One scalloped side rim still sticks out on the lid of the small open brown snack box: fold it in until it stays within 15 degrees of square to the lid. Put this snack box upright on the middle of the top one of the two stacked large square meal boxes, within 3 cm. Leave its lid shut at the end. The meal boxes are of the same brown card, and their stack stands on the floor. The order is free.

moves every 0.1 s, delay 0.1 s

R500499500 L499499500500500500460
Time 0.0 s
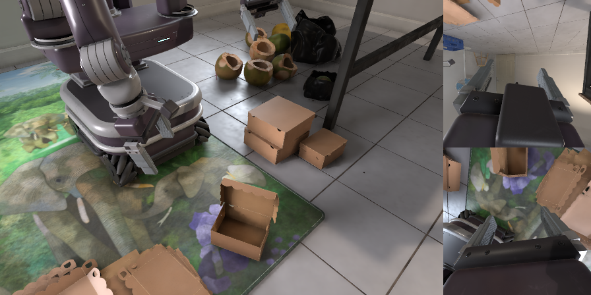C539 R469603376523596514479519404094e432489398 L536557444533552421594485530094e486467501

R497499497500501500500 L498502497502502499460
R493499493500503500500 L496506491505506497463
R485500487500506500500 L491513482509512493500
R477500480500509500500 L485520472514517490500
R471499475500511500500 L482526466518521488500
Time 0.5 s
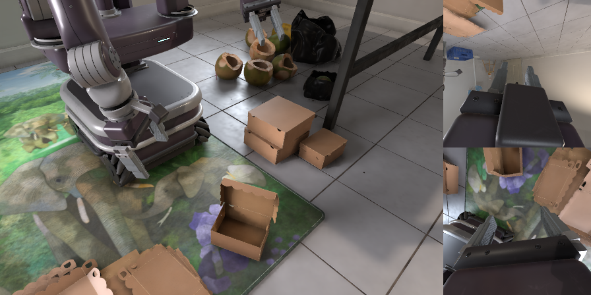C539 R464603371524596512473519406094e430489397 L534562438527558423596476516040e488468499

R467499474500512500500 L481528463520524486500
R465500475499512500500 L481528463520525485500
R464500477499512500500 L480528463519525484500
R464499479500512501500 L481528463518524484500
R465499481500511501500 L482528464518523484500
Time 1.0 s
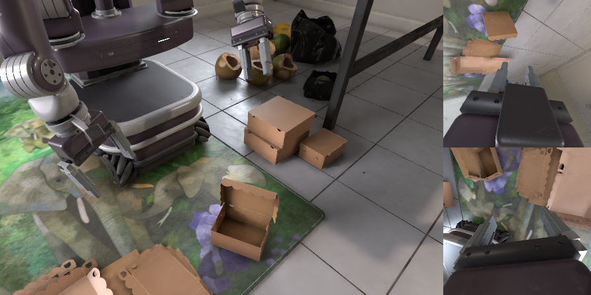C539 R446603357527596506452519414094e418489390 L524577417515578440581455462040e490474482

R471500486500509501500 L483526466517522485500
R479500491500506501500 L485524468515520486500
R489499495499503500500 L487520472513518487500
R496499498 L490516477510515489500
L491515478509513489500
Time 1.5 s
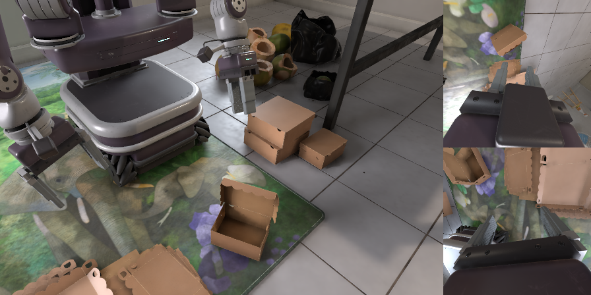C539 R434603352528596503442519421094e410489388 L515591400518589459547455424040e489482460

R500499501500500501500 L490516475510515487500
L488519472513517486500
L486522468514519484500
L484524465515521482500
L483525463515523481500
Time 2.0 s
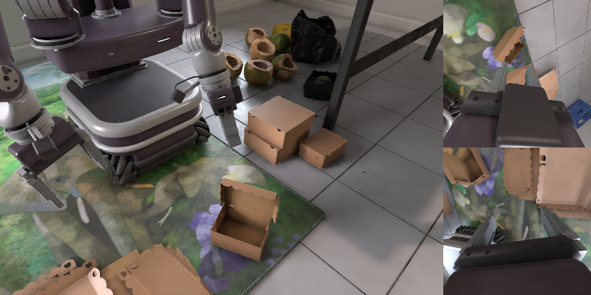C539 R434603352527596503442518421094e410489388 L509602385532591473509469405040e482494444

L482525463514523481500
L483524463513522481500
L487519470510518483500
L491513480506513488500
L495506489503508494500
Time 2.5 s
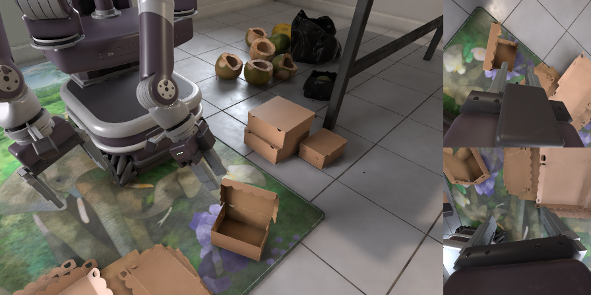C539 R434603352527596503442518421094e410489388 L500615367551583480468498405040e469520431

L498502495
L499499498499501499500
L500499500
hold
hold
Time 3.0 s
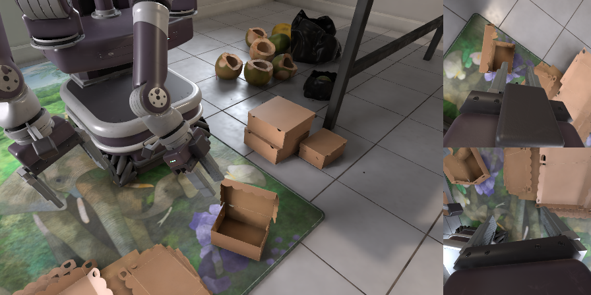C539 R434603352527596503442518421094e410489388 L499616365554582479463501407040e467525430

hold
hold
L501498500
R500498501
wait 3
R500501500 L500501501
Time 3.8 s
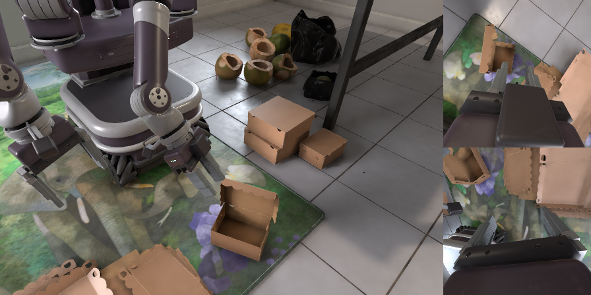C539 R434603352527596503442518421094e410489388 L500616365554582479463500407040e467525430

R500506500e500508499 L500506501e500507500
R500513501e500515500 L500513501e500515500
R500519501e500521500 L500519501e500521500
R500523500e500525499 L500523500e500525500
R500528500e500528497 L500528500e500529499
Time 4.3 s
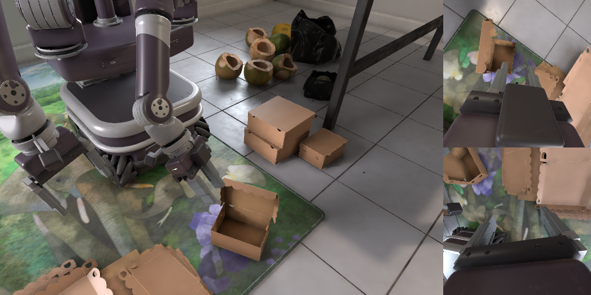C539 R434610352527596503442518421094e410495388 L500623365554582479463500407040e467531430

R500525501e500525498 L500525500e500526499
R500520501e500521499 L500520500e500521500
R500518500e500520499 L500518501e500520500
R500520500e500522499 L500521501e500522500
R500520500e500522500 L500520500e500522500
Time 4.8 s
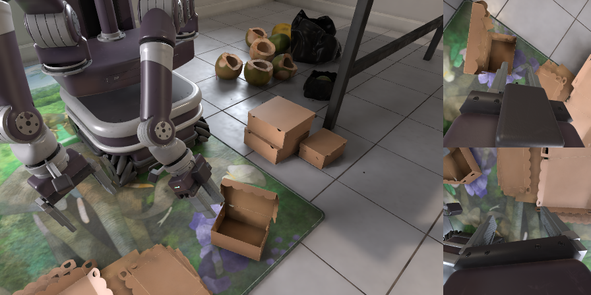C539 R434623352527596503442519421094e410507387 L500636365554582479463500407040e467544430

R500519500e500521500 L500519500e500521500
R500519501e500521500 L500519500e500520500
R500517501e500519500 L500517500e500519500
R500516500e500518500 L500516500e500518500
R500513500e499516501 L500514501e500515501
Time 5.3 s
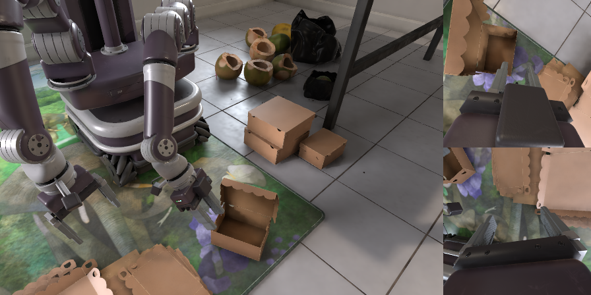C539 R434634352527596503442518421094e410519387 L500647365554582479463500407040e467555429

R500507500e499511502 L500507500e500509501
hold
hold
hold
hold
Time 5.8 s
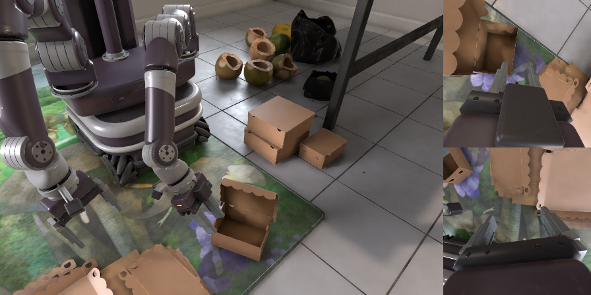C539 R434637352527596503442519421094e410523388 L500650365554582479463500407040e467559430

hold
L504505501
L510513501500499500500
L518522500
L523528498499499500500
L522529496
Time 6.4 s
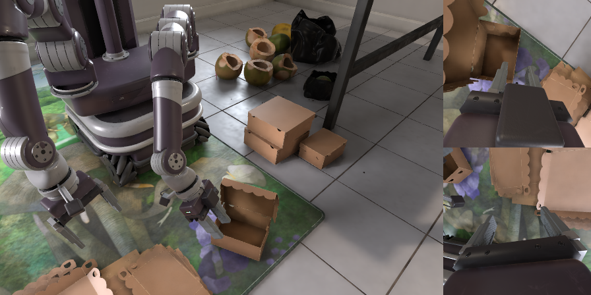C539 R434637352527596503442518421094e410523388 L505657365554582480464501407040e470565429

L519527495
L515522495
L511516496
L506508497
hold
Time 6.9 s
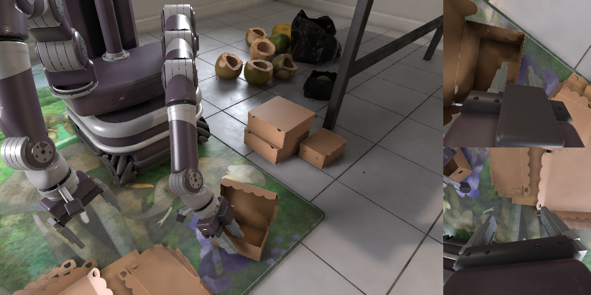C539 R434637352527596503442518421094e410523388 L514669362554582480465500406040e475583430

L500499500
hold
L500499500500500500460
hold
hold
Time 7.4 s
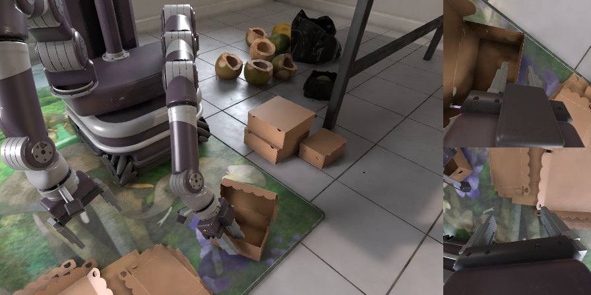C539 R434637352527596503442518421094e410523388 L514670362554582480464500407025e475584430

hold
L500497500
L500484501
L501471503
L505467513500502500500
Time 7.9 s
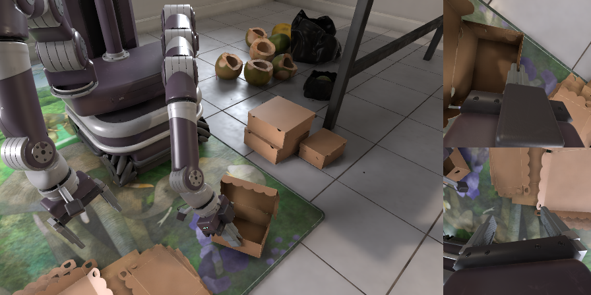C539 R434637352527596503442519421094e410523388 L514665362554582479464500407004e475580430

L508469525500503500500
L511471536500504501500
L514472543501504501500
L515473546501504500500
L514474546501505500500
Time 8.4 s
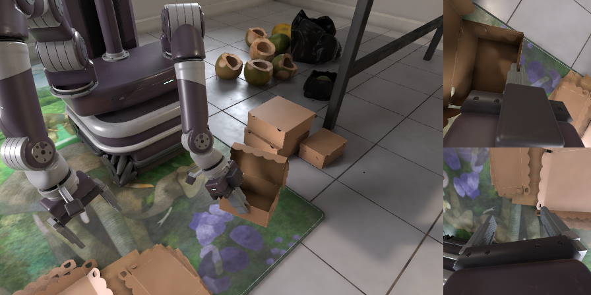C539 R434637352527596503442519421094e410523388 L519649379552581474457499410004e480550433

L514474546501505500500
L514474546501505500500
L514475546501505501500
L514475546501504501500
L515476547501504500500
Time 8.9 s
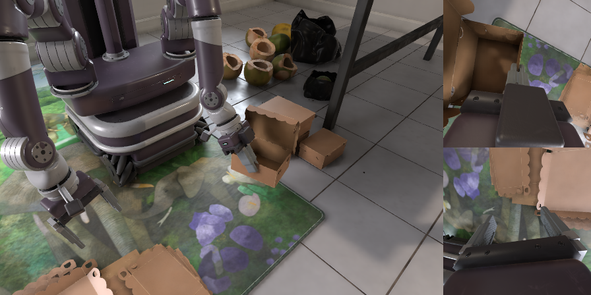C539 R434637352527596503442519421094e410523388 L527636403549582469448499415004e488528446

L515478547501505500500
L515482547501505500500
L515486548500505500500
L516491549500506500500
L515495550501506500500
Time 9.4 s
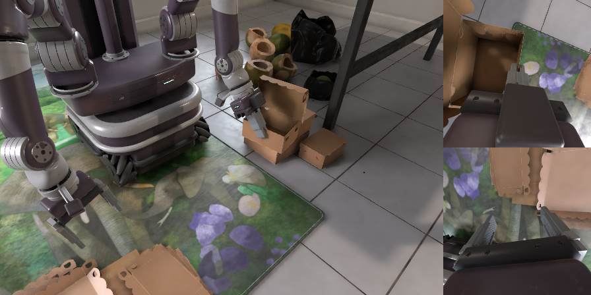C539 R434637352527596503442519421094e410523388 L535626429545582464439499421004e496514464

L515498550500505500500
L515500550500505500500
Re500500499 L515502550500505500500e520501540
L515503551500506500500
L515503551500506500500
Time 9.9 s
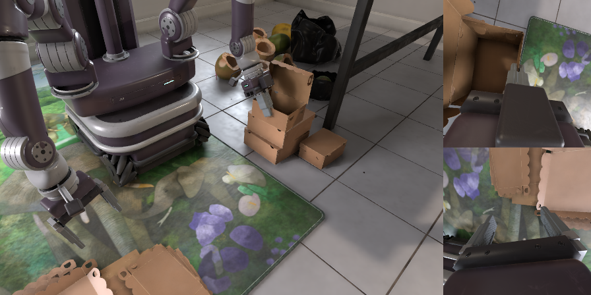C539 R434637352527596503442518421094e410523388 L543626456541582459430499428004e507511483

L515502548501505500500
L512501537501504500500
L508501525
L504500513
L502499504500500499500
